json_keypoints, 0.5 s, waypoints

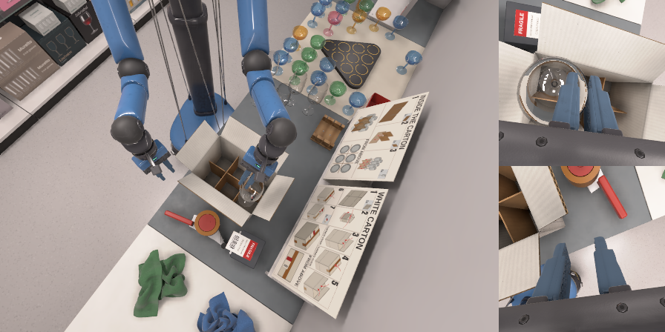R 638 -130 317, 25 18 -95, 58 -81 0, 30. L 727 128 379, 30 -42 -86, -64 -75 14, 12. Base. Camera 908 56 1105, -30 12 -94, 16 98 7
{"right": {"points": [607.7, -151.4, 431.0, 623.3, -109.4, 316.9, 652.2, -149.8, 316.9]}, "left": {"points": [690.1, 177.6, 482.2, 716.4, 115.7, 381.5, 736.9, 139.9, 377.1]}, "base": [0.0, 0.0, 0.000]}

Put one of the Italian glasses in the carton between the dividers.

{"right": {"points": [607.6, -151.8, 430.8, 623.3, -109.9, 316.7, 652.4, -150.2, 316.8]}, "left": {"points": [695.1, 165.9, 366.9, 724.2, 114.3, 262.1, 737.1, 129.9, 259.9]}}
